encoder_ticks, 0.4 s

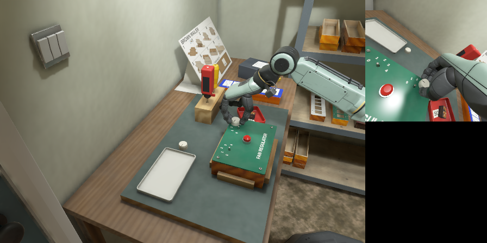R joints -52 1 110 3 -75 -5, 361 413 110, 0 0 -100, 54 84 0, 25, tips 19 33 149, 31 76 150, 8 78 149, -13 49 79. Torso joints 742. Base. Camera -341 648 649, 80 -5 -60, -10 -99 -6
1453,2064,3300,2084,1197,1995,25,19,33,149,31,76,150,8,78,149,-13,49,79,742,0,0,2048

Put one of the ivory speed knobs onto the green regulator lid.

1453,2067,3313,2084,1181,1997,8,21,52,143,29,67,147,7,70,146,-13,49,73,742,0,0,2048
